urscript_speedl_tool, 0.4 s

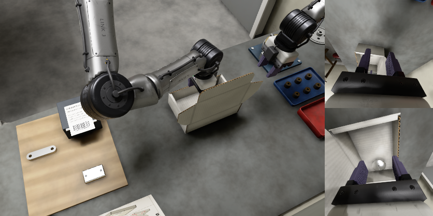R 140 761 539, 1 100 0, -42 0 91, 63. L 371 706 595, -16 98 -7, 42 0 -91, 40. Base. Camera 866, 2 85 52, 100 -2 0

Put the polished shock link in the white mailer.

speedl(in_tool([0.238, 0.035, -0.023, -0.01, 0.00, 0.00]), a=5) # right
rq_move(119) # right
speedl(in_tool([0.000, 0.000, 0.000, 0.00, 0.00, 0.00]), a=5) # left
rq_move(146) # left
set_base([0.000, 0.000, 0.000])
